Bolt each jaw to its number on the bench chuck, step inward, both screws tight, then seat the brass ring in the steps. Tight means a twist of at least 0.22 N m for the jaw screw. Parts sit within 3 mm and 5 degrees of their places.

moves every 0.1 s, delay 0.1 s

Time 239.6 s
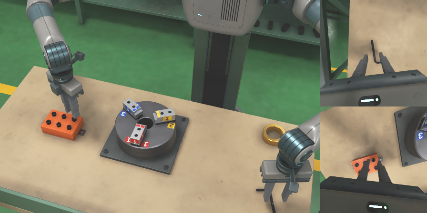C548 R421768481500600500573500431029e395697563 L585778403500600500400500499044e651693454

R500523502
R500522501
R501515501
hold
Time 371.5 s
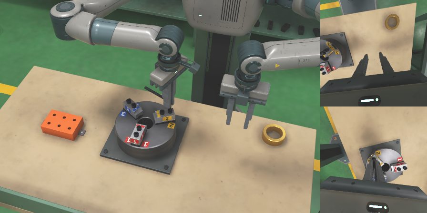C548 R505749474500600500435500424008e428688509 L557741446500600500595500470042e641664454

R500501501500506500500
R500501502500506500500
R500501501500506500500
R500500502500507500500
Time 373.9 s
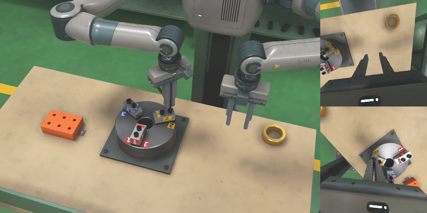C548 R505750475500600500412500453008e428688509 L557741446500600500595500470042e641664454

hold
hold
hold
R500498501500498500500
R500497501500496500500
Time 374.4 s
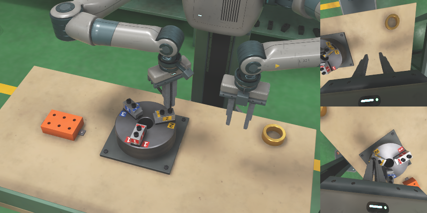C548 R505750475500600500412500452008e428688509 L557741446500600500595500470042e641664454

R500495501
R500492501
R500490501
R499489501499499501500
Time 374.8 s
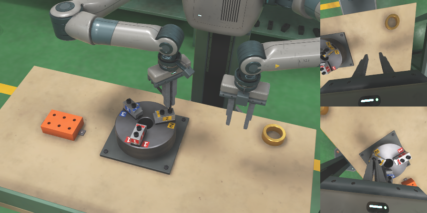C548 R505748474500600500414500449008e428688509 L556741446500600500595500470042e641664454

R495491500499494501500
R490494499500487500500
R483496497500480500500
R480498497500476500500
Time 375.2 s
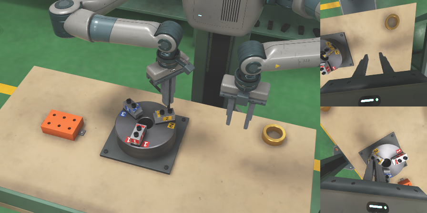C548 R503746474500600500419500442008e427686510 L557741446500600500595500470042e641664454

R484502498500481500500
R490507499500489500500
hold
hold
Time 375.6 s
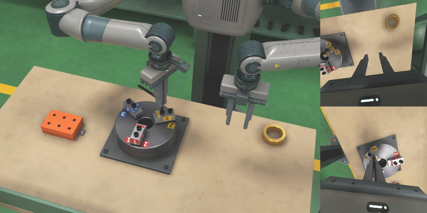C548 R498747473500600500432500427008e424688513 L556741446500600500595500470042e641664454

hold
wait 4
R501500501
R501502501
R501503501
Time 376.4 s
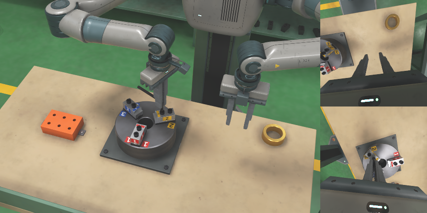C548 R498748473500600500432500426008e423688513 L556741446500600500595500470042e641664454

R500503501
R500503501
R500502502
R500502502500501500500
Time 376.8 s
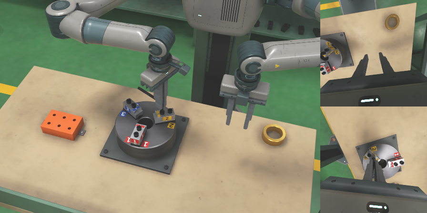C548 R498749473500600500432500426008e424689513 L556741446500600500595500470042e641664454

R500502501500503500500
R500502501500505500500
R500502501500506500500
R500502501500506500500
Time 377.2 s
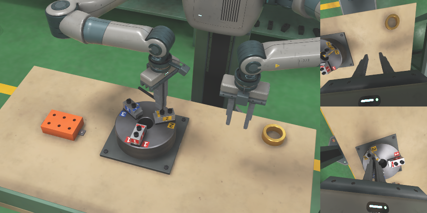C548 R498749473500600499430500428008e423689513 L557741446500600500595500470042e641664454

R500502501500506500500
R501500501500506500500
R501499502500507501500
R501499502500507501500
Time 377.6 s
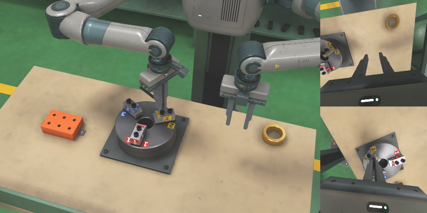C548 R498750473500600500426500433008e423690513 L556741446500600500595500470042e641664454

R501500502500508500500
R500500502500508500500
R500500502500509500500
R501500502500509500500
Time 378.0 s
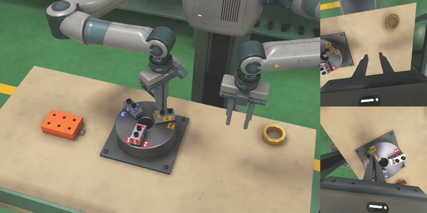C548 R498750473500600500420500440008e424689512 L556741446500600500595500470042e641664454

R501500502500509500500
R501500502500509500500
R501500502500509500500
R501500501500508500500
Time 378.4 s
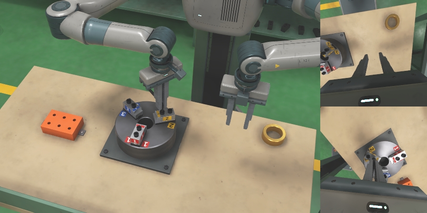C548 R498750473500600500415499448008e424689512 L556741446500600500595500470042e641664454

hold
R500500501500504500500
R500500501500504500500
R500500501500504500500
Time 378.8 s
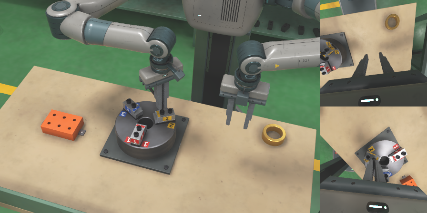C548 R499750473500600500412500453008e424689512 L556741446500600500595500470042e641664454

R500500501500504500500
R500499501500500500500
hold
hold
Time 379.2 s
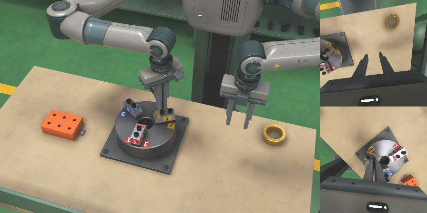C548 R499750473500600500411500455008e424689512 L557741446500600500595500470042e641664454

hold
hold
R500498501499498500500
R500497501499496500500
R500495501
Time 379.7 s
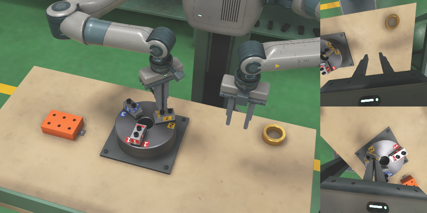C548 R499750473500600500412500453008e424690512 L556741446500600500595500470042e641664454

R500492501 L499499502
R500490501500499500500 L492497504501500503500
R500487501 L481493507502500507500
R500484501 L461487513504500514500
